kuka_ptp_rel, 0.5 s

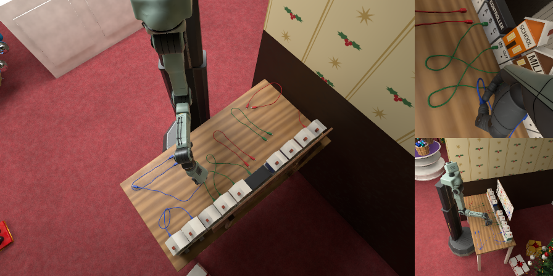R joints -3 -3 106 13 -87 -66, 469 50 78, 2 -36 -93, 39 86 -32, 0, tips 22 41 129, 24 68 131, 8 53 76, -13 51 68. Torso joints 788. Base. Camera 823 172 1485, -38 -3 -92, 1 100 -4

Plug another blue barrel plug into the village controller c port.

PTP_REL {A1 -3.51, A2 -1.36, A3 -3.26, A4 21.67, A5 2.74, A6 -27.91}
GRIP(0.6)
